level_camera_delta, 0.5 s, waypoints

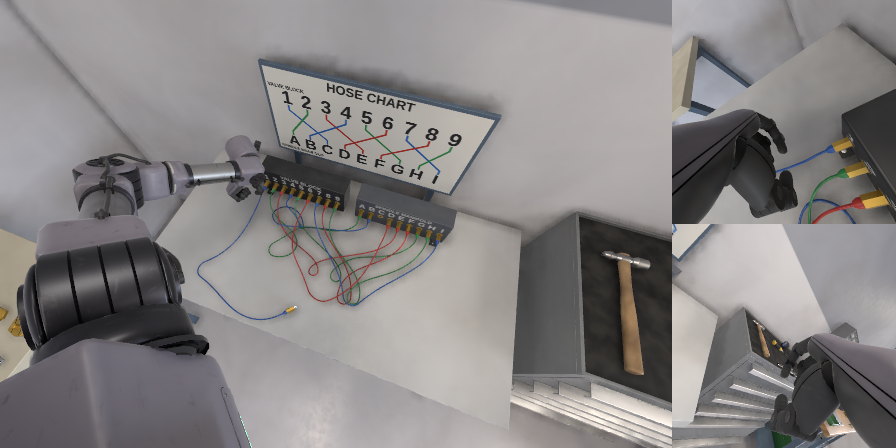R 370 600 -205, 49 87 11, 64 -45 62, 12, tips 16 27 109, 23 66 110, 5 44 74, -11 40 66, -27 37 59. L -281 807 540, 36 93 -10, 92 -37 -12, 12, tips 15 -28 108, 23 -66 109, 5 -43 74, -11 -40 66, -27 -38 59. Base. Head 59 62. Camera 896, 0 88 47, 100 0 0

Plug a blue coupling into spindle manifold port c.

R500500500500500500501t500500500i501500500m500500499r500500500l500500499 L498501442501521507501t500500500i500500500m500500500r500499499l499499499 B500500500 E499500
